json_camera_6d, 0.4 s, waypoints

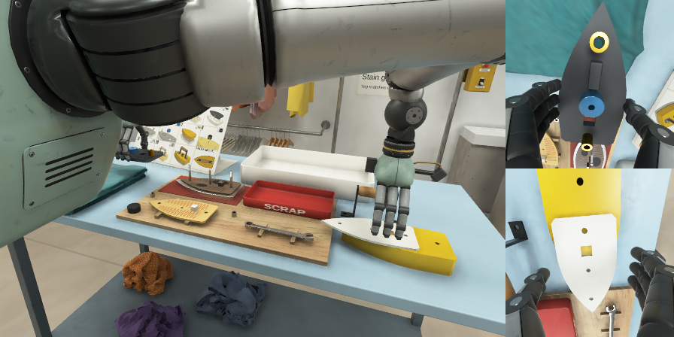R 301 108 672, -3 94 33, -32 30 -90, 114, tips 0 -68 145, 23 64 146, 0 65 146, -23 64 147. L -396 -57 980, -2 95 31, 32 -29 90, 89, tips 0 56 145, 23 -46 147, 0 -50 147, -23 -52 147. Base. Camera 417, 3 -94 -35
{"right": {"position": [0.301, 0.108, 0.672], "rotation": [0.946, 0.133, -0.294, -0.321, 0.299, -0.898], "gripper": 0.114, "thumb": [0.000, -0.068, 0.145], "index": [0.023, 0.064, 0.146], "middle": [0.000, 0.065, 0.146], "ring": [-0.023, 0.064, 0.147]}, "left": {"position": [-0.396, -0.057, 0.980], "rotation": [-0.949, -0.117, 0.294, 0.315, -0.291, 0.903], "gripper": 0.089, "thumb": [0.000, 0.056, 0.145], "index": [0.023, -0.046, 0.147], "middle": [0.000, -0.050, 0.147], "ring": [-0.023, -0.052, 0.147]}, "base": [0.000, 0.000, 0.000]}

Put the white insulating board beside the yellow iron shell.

{"right": {"position": [0.301, 0.092, 0.665], "rotation": [0.947, 0.131, -0.295, -0.321, 0.298, -0.899], "gripper": 0.114, "thumb": [0.000, -0.067, 0.145], "index": [0.023, 0.065, 0.146], "middle": [0.000, 0.065, 0.146], "ring": [-0.023, 0.065, 0.146]}, "left": {"position": [-0.395, -0.060, 0.978], "rotation": [-0.949, -0.115, 0.295, 0.316, -0.292, 0.903], "gripper": 0.074, "thumb": [0.000, 0.017, 0.141], "index": [0.023, -0.025, 0.145], "middle": [0.000, -0.029, 0.146], "ring": [-0.023, -0.033, 0.146]}, "base": [0.000, 0.000, 0.000]}
